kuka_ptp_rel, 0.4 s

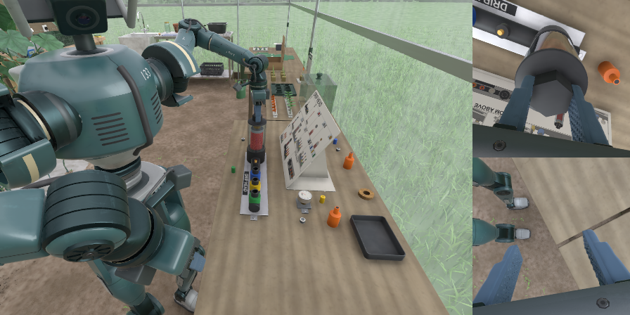R joints 123 59 -121 118 -57 64 -52, 381 -173 303, -6 43 -90, 99 16 1, 66. L joints 65 125 -81 123 -85 71 -149, 195 521 223, 2 0 -100, -54 84 -1, 36. Torso joints 495. Base. Camera 579 -326 648, -41 72 -56, 87 49 -1

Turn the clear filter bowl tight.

L: PTP_REL {A1 -0.03, A2 -0.01, A3 0.03, A4 0.04, A5 -0.02, A6 -0.01, A7 0.05}
L: GRIP(51.8)
